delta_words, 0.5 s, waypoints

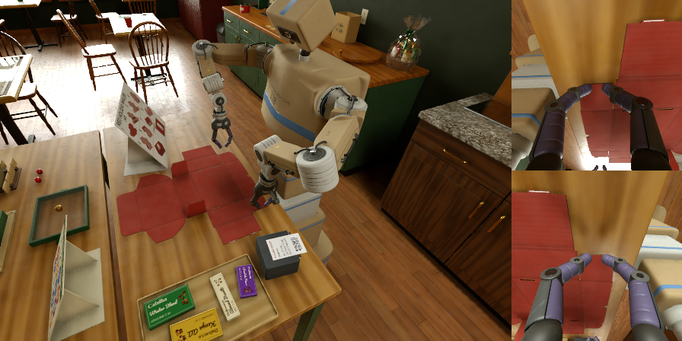R -144 784 1081, 5 99 -13, 90 1 44, 14, tips 0 -16 146, 0 15 147. L 46 784 690, -6 99 12, -90 0 -44, 14, tips 0 16 146, 0 -15 147. Base. Camera 825, 1 66 75, 100 -2 0

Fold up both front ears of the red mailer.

R left 3 down 18 near 3 tipright 1i500500500 L left 4 down 18 near 1 tipaway 0 close 1t500500500i500500499 B500500500
